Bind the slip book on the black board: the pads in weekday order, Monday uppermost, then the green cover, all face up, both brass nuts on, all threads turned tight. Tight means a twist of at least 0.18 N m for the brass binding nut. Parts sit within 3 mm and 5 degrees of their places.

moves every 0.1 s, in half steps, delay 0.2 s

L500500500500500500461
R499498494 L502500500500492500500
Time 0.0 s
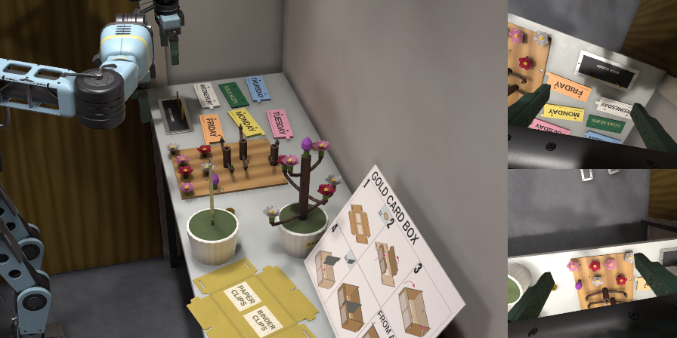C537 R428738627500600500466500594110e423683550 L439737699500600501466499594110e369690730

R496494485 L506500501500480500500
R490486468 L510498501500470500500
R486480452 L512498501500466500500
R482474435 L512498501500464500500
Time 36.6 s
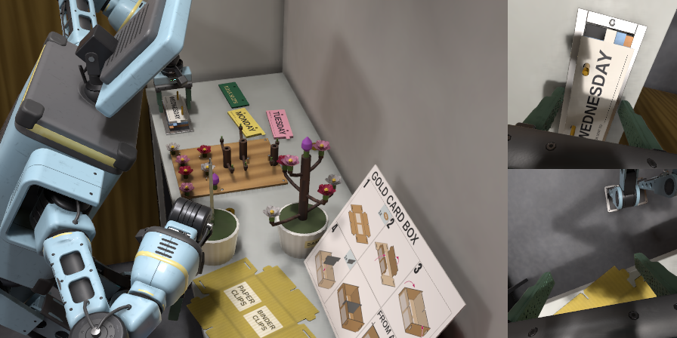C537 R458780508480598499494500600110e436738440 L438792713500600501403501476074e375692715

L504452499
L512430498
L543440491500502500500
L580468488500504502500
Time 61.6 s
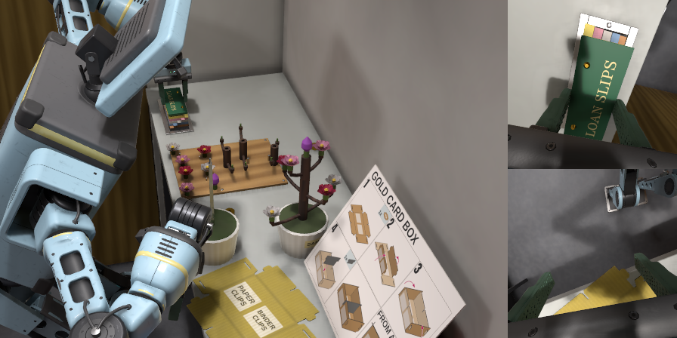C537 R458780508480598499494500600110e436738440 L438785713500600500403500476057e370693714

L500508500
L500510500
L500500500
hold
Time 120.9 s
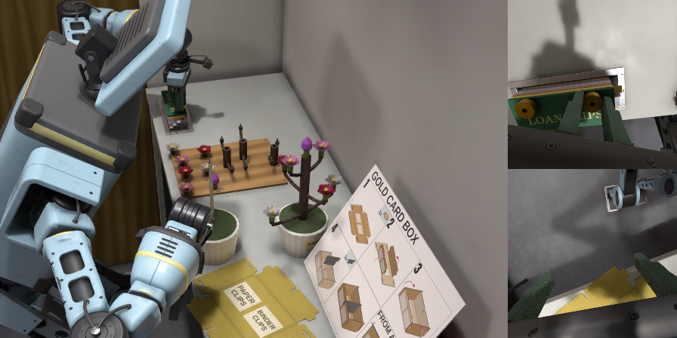C537 R458780508480598499494500600110e436738440 L445783703500600501487501401036e370721721

L500500500498494500500
L500500500498458500500
L500500500500418500500e502502500
L500500500500398500500
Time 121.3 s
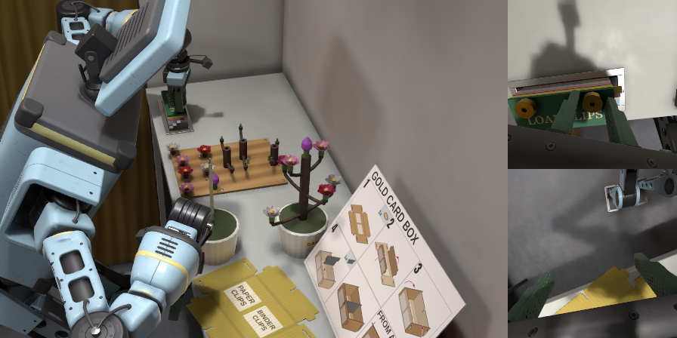C537 R458780508480598499494500600110e436738440 L445783703501600500489500401036e370721721

L500500498498394500500
L498498500498392500500e502502498
L500498500500394500500
L500500500500394500500
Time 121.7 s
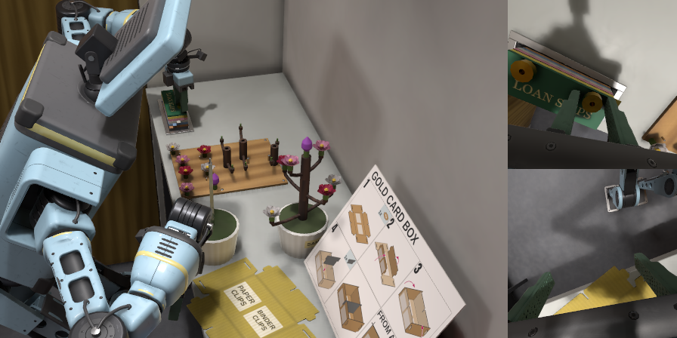C537 R458780508480598499494500600110e436738440 L445783703501600500554500416036e370720721

L500500500498394500500e500502500
L498500500498394500500
L500500500500394500500
L500500498500394500500e504500500
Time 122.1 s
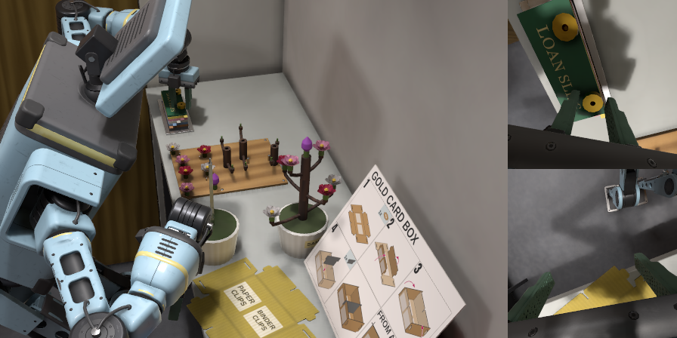C537 R458780508480598499494500600110e436738440 L445783703501600500598500479036e369720721

L500498498498394500500
L500498500498394500500e500504500
L500500500500394500500
L500500500500394500500
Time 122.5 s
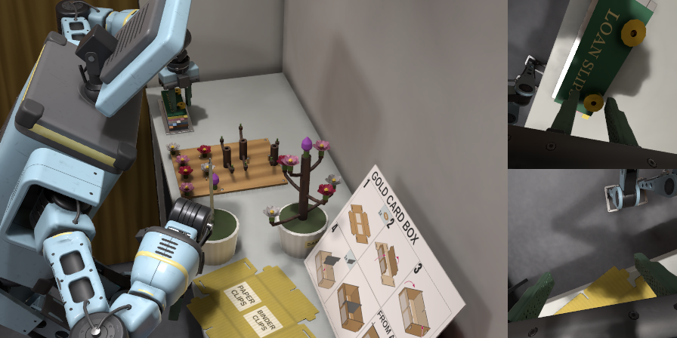C537 R458780508480598499494500600110e436738440 L445783702501600500584499554036e369720721

L500500500498394500500e500500500
L500500500498392500500
L500500500498394500500
L500500500500394500500e502502500
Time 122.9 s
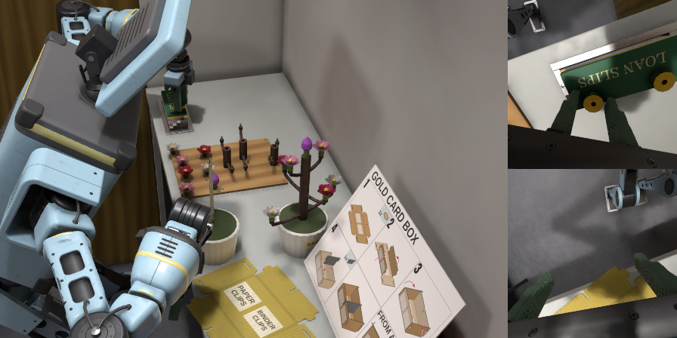C537 R458780508480598499494500600110e436738440 L445782702500600500521500598036e370720721

L500500500500394500500
L500500500498394500500
L500500500498394500500e498502500
L500500500500394500500
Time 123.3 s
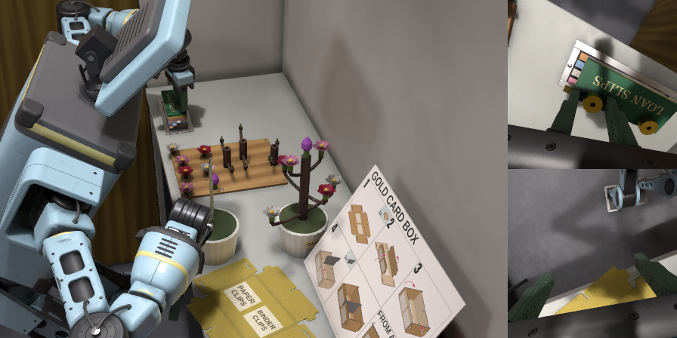C537 R458780508480598499494500600110e436738440 L445783702500600500438500578036e370720721

L500500500500394500500
L500500500500394500500e496502501
L500500500498394500500
L500500500498394500500
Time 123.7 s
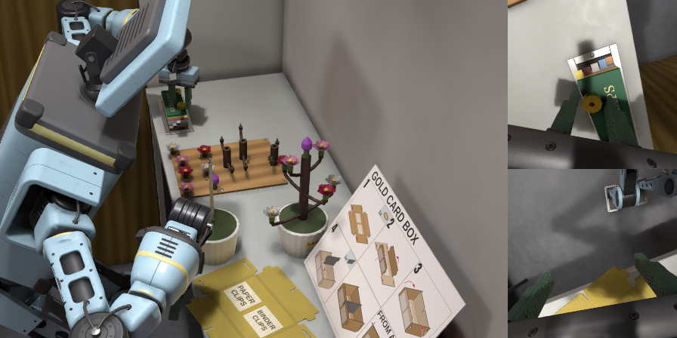C537 R458780508480598499494500600110e436738440 L445782702500600500402500521036e370720721

L500500500500400500500e500500500
L500500500500436500500
hold
hold
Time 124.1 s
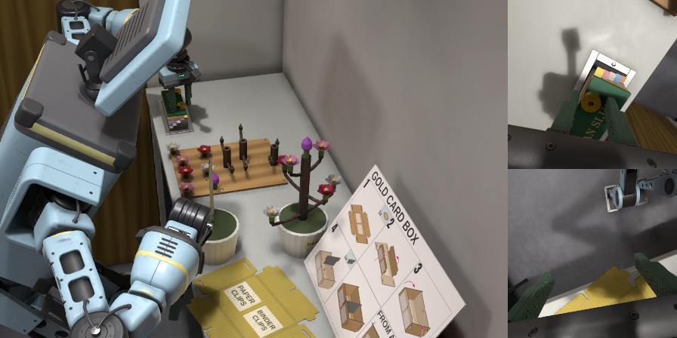C537 R458780508480598499494500600110e436738440 L445782703500600500415500447036e370720721

hold
L500500500500500500480
hold
hold
hold
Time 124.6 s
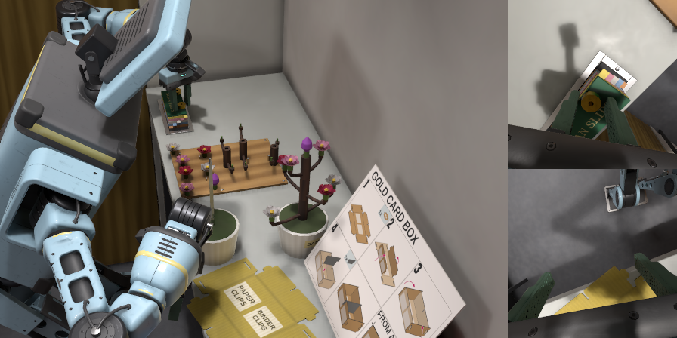C537 R458780508480598499494500600110e436738440 L445783702500600500421500439036e370720721

hold
hold
L498500500500524500500
L498500500500566500500
L498500500502596500500e498502500
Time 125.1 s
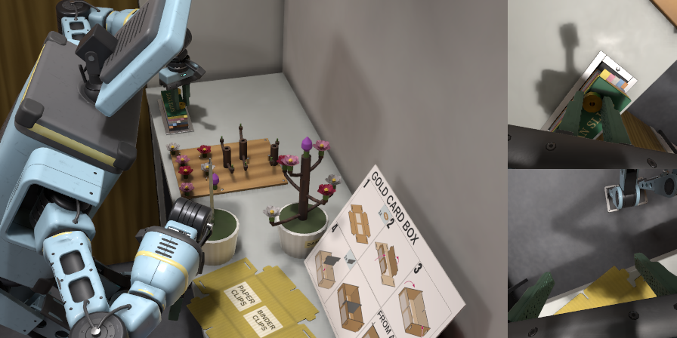C537 R458780508480598499494500600110e436738440 L445782703500600500421500439025e370720721

L498500500502604500500
L498500500500606500500
L498500502502606500500e498504500
L500502502502606502500
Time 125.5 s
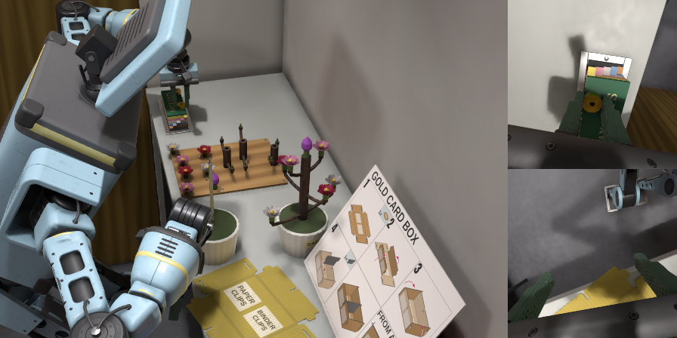C537 R458780508480598499494500600110e436738440 L445782703501600500400501495025e369720721

L500502502502606502500
L500500502500606500500
L500500502500606500500e496504500
L500500500502606500500
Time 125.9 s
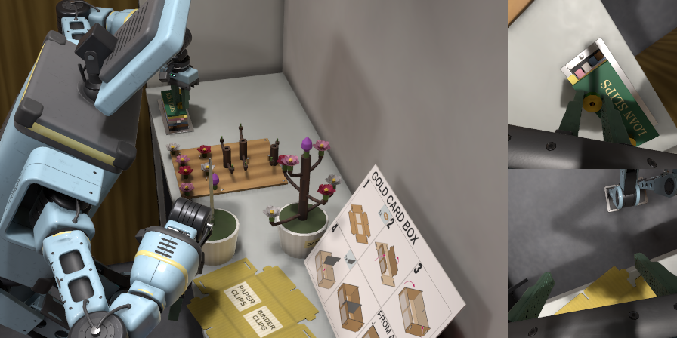C537 R458780508480598499494500600110e436737440 L445783703500600500426500567025e370720721

L500500500500608500500
L502500500500608498500e496500500
L502500500500606498500
L502500498500606500500
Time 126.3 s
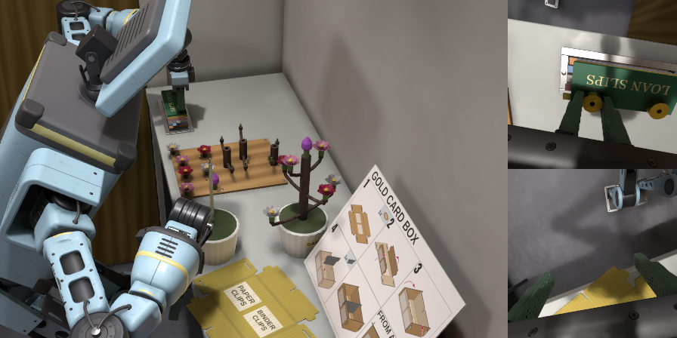C537 R458780508480598499494500600110e436738440 L445783703500600500495500600025e370720721

L502500498500606500500e498504502
L502500500500606498500
L500500500502606498500
L500500498502606500500e502502500
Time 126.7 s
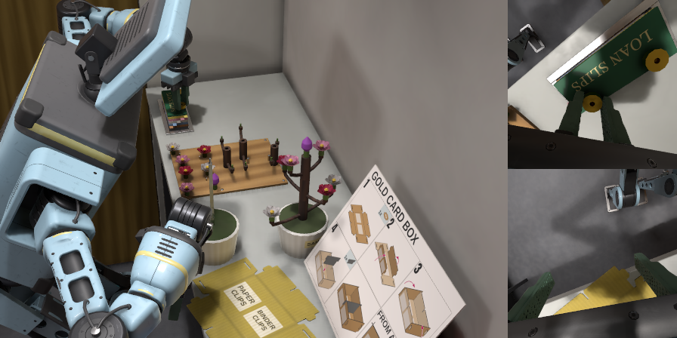C537 R458780508480598499494500600110e436738440 L445783703500600500567500574025e370720721

L500500498500606500500
L500500498500608500500
L500500498500608498500e496504500
L500500498500606498500
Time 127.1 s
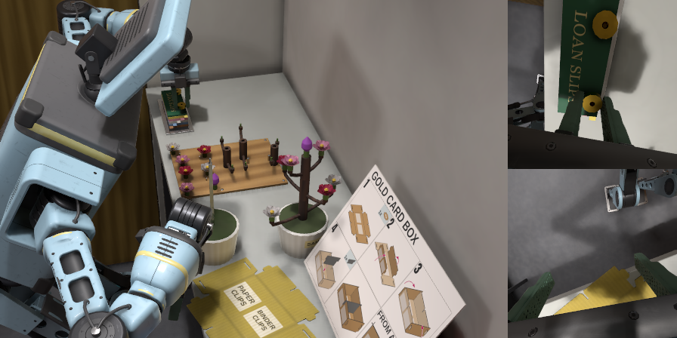C537 R458780508480598499494500600110e436738440 L445783703500600500600500505025e370721721

L500500498500606500500
L500500498500606500500
L498500498500606500500e496506500
L498500498500606500500
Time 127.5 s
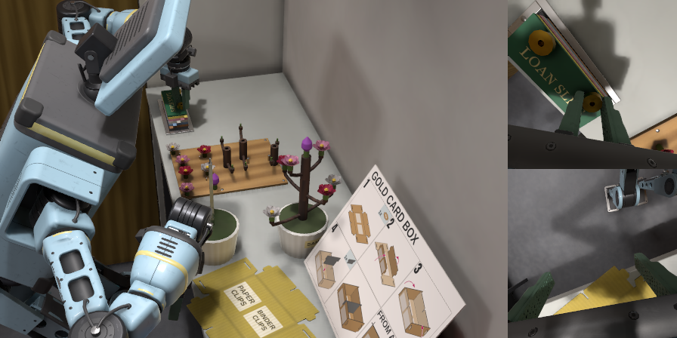C537 R458780508480598499494500600110e436737440 L445783703500600500574500433025e370720721

L498500498500606500500
L498500498500584500500
L498500498500542500500
hold
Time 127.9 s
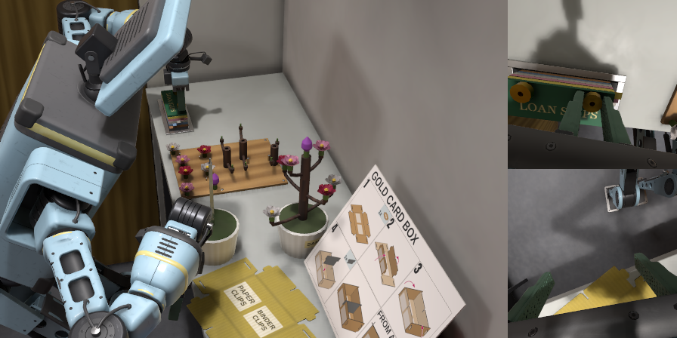C537 R458780508480598499494500600110e436738440 L445783703500600500505500400025e370721721

hold
L498500498500500500511
hold
hold
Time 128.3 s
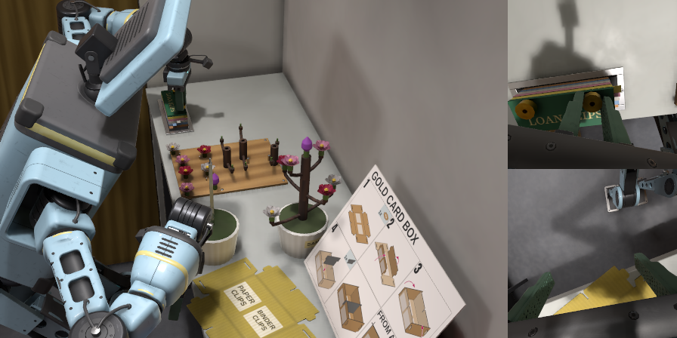C537 R458780508480598499494500600110e436738440 L445783703500600500486500401025e370720721

hold
L500500500500492500500
L500500500500456500500e500506500
L500500500500416500500
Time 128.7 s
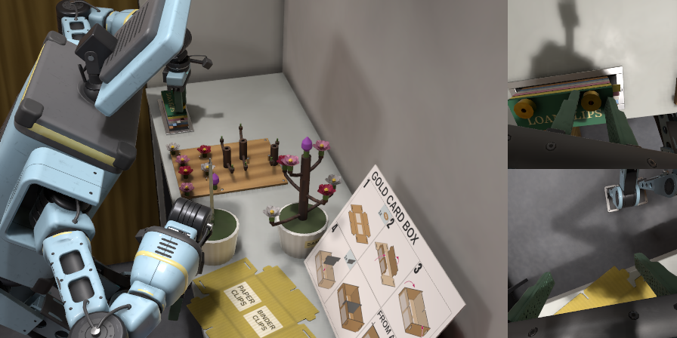C537 R458780508480598499494500600110e436738440 L445783702500600500486500401036e370720721

L500500500500398500500
L500500500500394500500e496500501
L500500500500394498500
L502500500500394500500
